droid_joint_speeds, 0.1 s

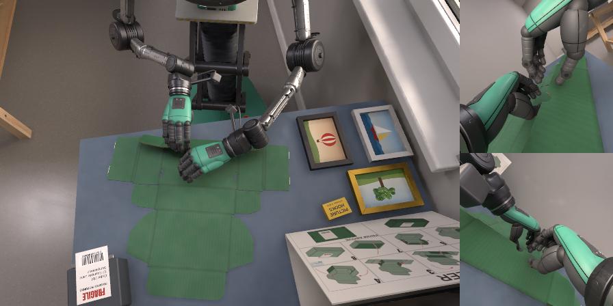R joints 22 21 -42 119 -27 -59 51, 541 -39 883, 60 5 -80, 79 7 60, 23, tips 15 28 124, 21 66 125, 4 67 126, -13 67 122, -28 69 109. L joints 44 19 -36 78 84 -45 -53, 600 -27 846, 24 -49 -84, -37 75 -55, 19, tips 14 -31 124, 21 -64 125, 4 -64 125, -12 -65 122, -28 -67 109. Torso joints 225. Base. Camera 881 112 1626, -40 -3 -92, -8 100 0

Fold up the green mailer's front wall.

[0.09, 0.13, 0.21, 0.30, 1.00, -0.26, -0.31, 0.73, 0.009, -0.004, 0.002, 0.000, 0.000, 0.000, 0.000, 0.000, 0.000, 0.000, 0.000, 0.000, 0.000, 0.000, 0.000, 0.00, 0.00, 0.00, 0.00, 0.00, 0.00, 0.01, 0.56, 0.000, 0.000, 0.000, 0.000, 0.000, 0.000, 0.000, 0.000, 0.000, 0.000, 0.000, 0.000, 0.000, 0.000, 0.000, -0.001, 0.000, 0.000, 0.00]
